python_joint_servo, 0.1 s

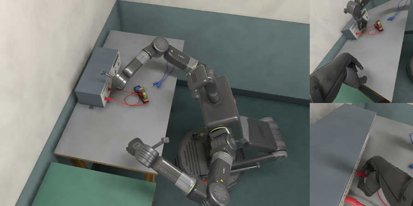R joints 141 23 -113 78 -89 100 -15, 671 -204 854, 45 10 -89, -30 -92 -25, 1, tips 15 35 106, 18 57 108, 6 45 62, -10 43 56, -22 42 51. L joints 156 60 -110 96 -48 74 160, 518 237 942, -8 -6 -99, -54 84 -1, 12, tips 15 -28 124, 15 -66 126, 6 -44 74, -10 -40 66, -21 -39 60. Torso joints 71. Base. Camera 501 745 2056, -5 -57 -82, -100 8 1
right.servo_j([2.457, 0.408, -1.978, 1.366, -1.551, 1.744, -0.260])
right.gripper.move(0.001)
right.move_thumb(0.015, 0.035, 0.106)
right.move_index(0.018, 0.057, 0.108)
right.move_middle(0.006, 0.045, 0.062)
right.move_ring(-0.010, 0.043, 0.056)
right.move_little(-0.022, 0.042, 0.051)
left.servo_j([2.728, 1.046, -1.920, 1.677, -0.837, 1.288, 2.798])
left.gripper.move(0.012)
left.move_thumb(0.015, -0.028, 0.124)
left.move_index(0.015, -0.066, 0.126)
left.move_middle(0.006, -0.044, 0.074)
left.move_ring(-0.010, -0.040, 0.066)
left.move_little(-0.021, -0.039, 0.060)
torso.move(0.071)
base.move(0.000, 0.000, 0.000)

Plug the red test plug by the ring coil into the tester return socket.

right.servo_j([2.446, 0.396, -1.980, 1.325, -1.560, 1.736, -0.285])
right.gripper.move(0.000)
right.move_thumb(0.018, 0.049, 0.099)
right.move_index(0.021, 0.043, 0.099)
right.move_middle(0.006, 0.044, 0.063)
right.move_ring(-0.011, 0.043, 0.056)
right.move_little(-0.021, 0.042, 0.051)
left.servo_j([2.724, 1.043, -1.921, 1.672, -0.836, 1.288, 2.795])
left.move_little(-0.021, -0.040, 0.059)
